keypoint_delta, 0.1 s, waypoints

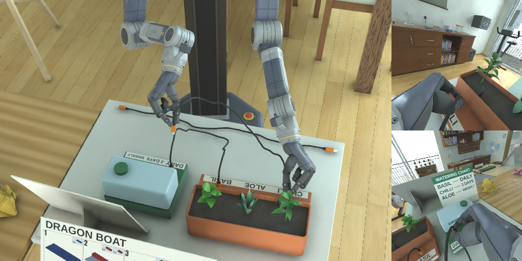R -114 1081 995, 34 69 -63, -88 0 -47, 0, tips 13 37 124, 16 56 126, 7 44 67, -10 42 60, -21 40 54. L 205 1205 829, -38 67 -64, -85 2 53, 0, tips 19 -39 125, 18 -50 125, 7 -45 63, -10 -42 57, -22 -42 52. Base. Camera 2045, -3 75 66, 100 5 0

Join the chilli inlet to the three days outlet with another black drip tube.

R501499497499503503499503503t502506498i501494498m500500500r500500500l500501499 L501519502500506508500507508t497490496i501508497m500500500r500499500l500500500 B500500500
